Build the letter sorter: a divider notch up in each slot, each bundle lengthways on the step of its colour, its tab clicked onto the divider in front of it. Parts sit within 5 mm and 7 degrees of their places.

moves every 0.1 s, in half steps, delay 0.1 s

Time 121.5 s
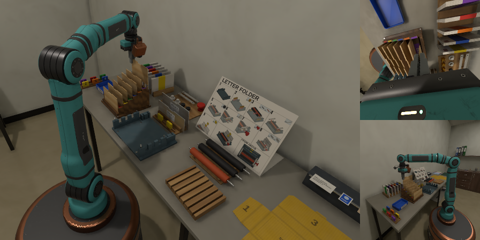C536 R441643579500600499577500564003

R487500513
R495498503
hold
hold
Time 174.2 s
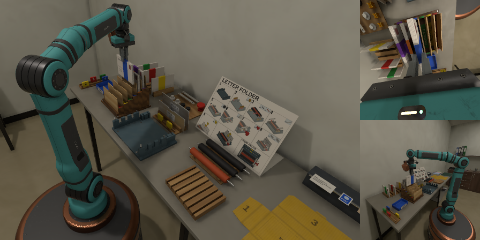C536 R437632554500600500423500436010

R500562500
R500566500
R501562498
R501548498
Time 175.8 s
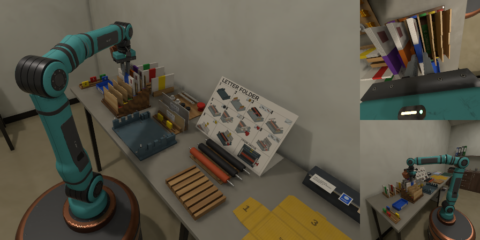C536 R437649555500600500423500436016

R480432525
R456446552505500504500
R435476578506500505500
R419506594508500506500
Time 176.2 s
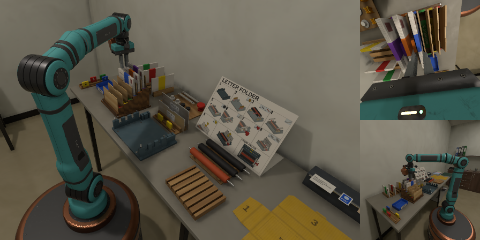C536 R432639560499600502423500436016

R415524599509498508500
R415534599509498508500
R416540597511500509538
R417542598511500509500
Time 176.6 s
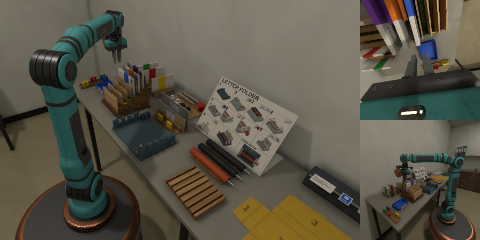C536 R418644578495600506424500435019

R416542597511500509500
R419542597511500509500
R419546596511500509500
R422554593511500509500
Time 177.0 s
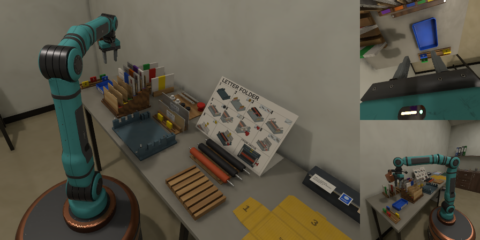C536 R403652596490599512423500436054

R425562589509498508500
R436576577509500508500
R447592560508500506500
R469598534
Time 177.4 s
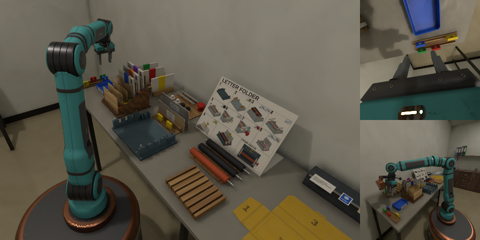C536 R390664611486598517424500435054

R486594514
R497572500
R500546497
R501520498
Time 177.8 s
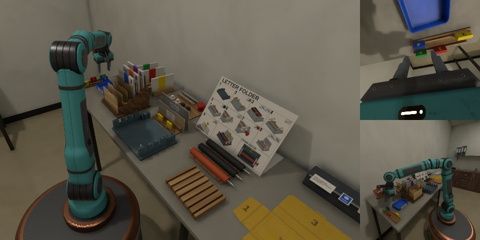C536 R387680615484597518424500436054

hold
R501500498
R500498497
hold
R500500497
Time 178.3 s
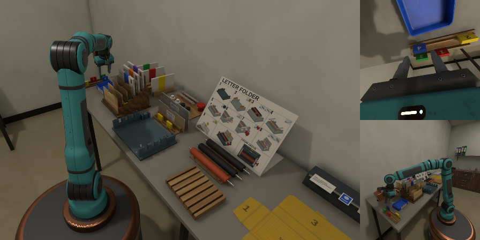C536 R388682615484597518424500435054

R500514497
R500530497
R500542497
R500540497
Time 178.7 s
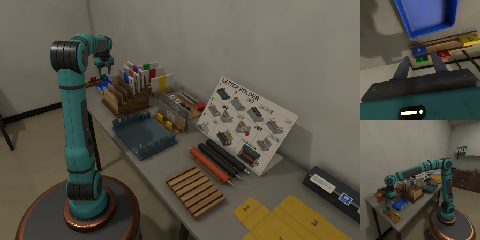C536 R388686615484597518424500435054

R500528497
hold
hold
hold
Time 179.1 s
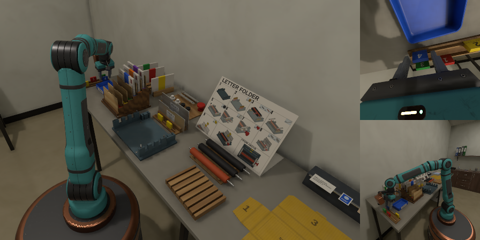C536 R388690615484597518424500435054

R501496498500500500460
R501496498500500500460
R501496498500500500460
R500496497501500498490
R500498497503500500490
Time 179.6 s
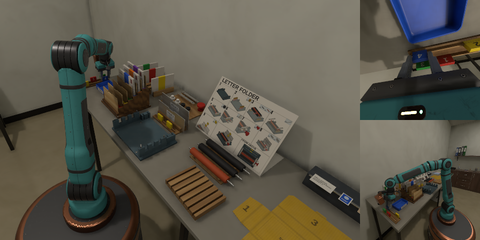C536 R388690615484597518424500435039

R500498497502500501490
hold
hold
hold
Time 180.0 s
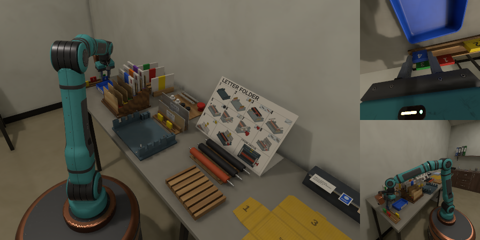C536 R388690615484597519424500435039

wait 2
R500482497
R500462497
R500426497
R500396497
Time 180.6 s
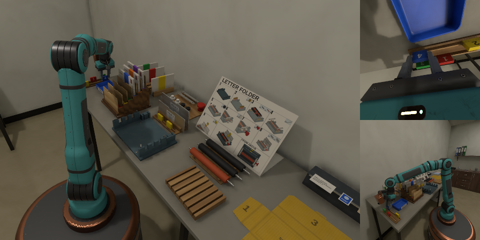C536 R388687615484597519424500435039

R500374497
R502368494500502500500
R514380478500514500500
R526398459500528500500
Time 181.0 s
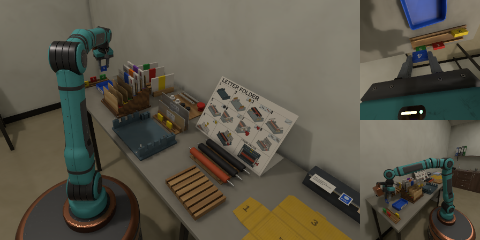C536 R388666614484597519423500436039

R537422445500540500500
R542442439501544498500
R544458438500546500500
R544466435500546500500
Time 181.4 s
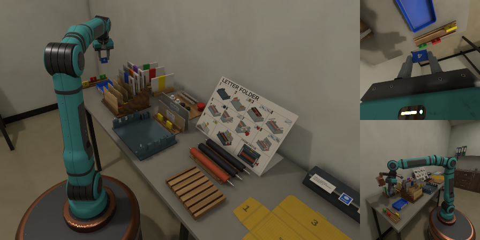C536 R394653605489597522410500456039

R546468433500546500500
R546472432499546497500
R546472432501546498500
R547474432500546500500
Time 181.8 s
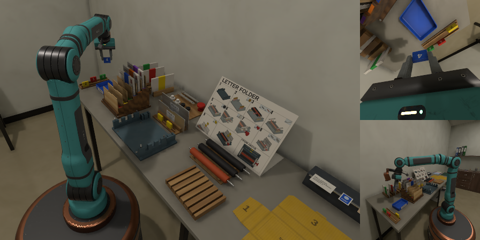C536 R402647594496597524401500483039

R548474430500546500500
R546476429500546500500
R547476430500546498500
R546476430500546498500
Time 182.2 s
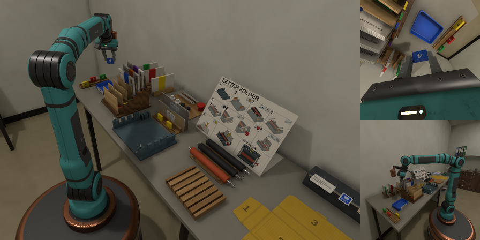C536 R411643582502597525401499512039

R548476430500546498500
R546474430500546500500
R547478429500546500500
R547478428500546500500
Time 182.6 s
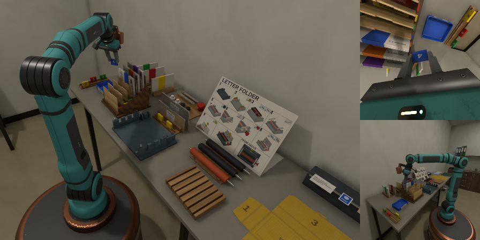C536 R419639570509597523408499539039

R547482427499546498500
R547484428499546498500
R544494432499542498500
R538504441500538500500
